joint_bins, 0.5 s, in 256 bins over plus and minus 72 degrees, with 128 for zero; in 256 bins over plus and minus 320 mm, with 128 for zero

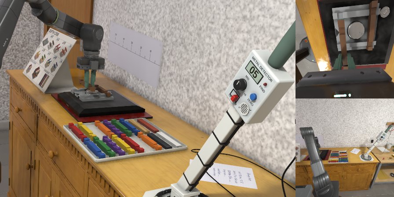R joints -31 44 66 0 71 -60, 596 245 117, 0 -1 -100, 100 2 0, 15. Torso joints 443. Base. Camera -39 -1327 559, 49 83 -27, 87 -48 10

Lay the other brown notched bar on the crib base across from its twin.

122 133 125 128 126 134 19 128 128 128 128
